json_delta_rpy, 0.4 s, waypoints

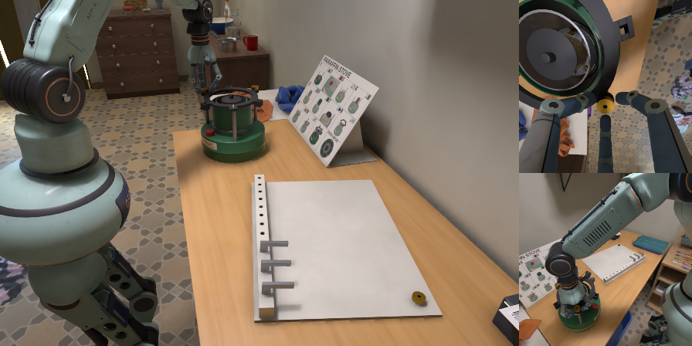R 371 404 220, 0 0 -100, -90 43 0, 36, tips 0 -26 147, 22 13 146, -23 13 147. Base. Camera 239 -846 644, 21 82 -53, 97 -26 -1

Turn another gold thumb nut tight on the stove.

{"arm": {"position": {"x": -0.1, "y": -0.1, "z": -0.2}, "rotation": {"roll": 0.0, "pitch": 0.0, "yaw": 5.1}, "grip": 0.21, "thumb": {"thumb_x": 0.0, "thumb_y": 5.0, "thumb_z": 0.0}, "index": {"index_x": -4.0, "index_y": -2.0, "index_z": 1.0}, "middle": {"middle_x": 5.0, "middle_y": -3.0, "middle_z": 0.0}}, "base": {"forward": 0.0, "left": -0.1, "turn_left": 0.0}}
